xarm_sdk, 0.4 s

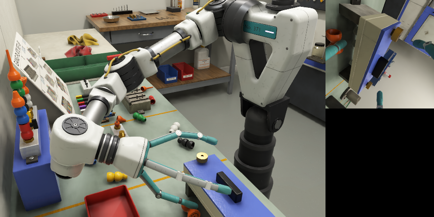R 395 204 107, -81 48 -35, -30 18 94, 159, tips 0 -86 200, 74 43 199, -75 43 200. Base. Camera 698 544 510, -44 -77 -47, -87 50 -1
arm.set_servo_cartesian([395.0, 203.7, 106.8, 110.2, -0.2, -120.9])
arm.set_gripper_position(773)
arm.move_thumb(0.0, -85.7, 199.6)
arm.move_index(74.3, 42.8, 199.4)
arm.move_middle(-74.7, 43.2, 199.6)
base.move(0.0, 0.0, 0.0)

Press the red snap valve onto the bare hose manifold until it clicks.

arm.set_servo_cartesian([425.9, 198.4, 106.7, 110.1, -0.1, -120.9])
arm.set_gripper_position(798)
arm.move_thumb(0.0, -92.6, 197.6)
arm.move_index(74.6, 42.8, 199.3)
arm.move_middle(-74.5, 42.8, 199.3)
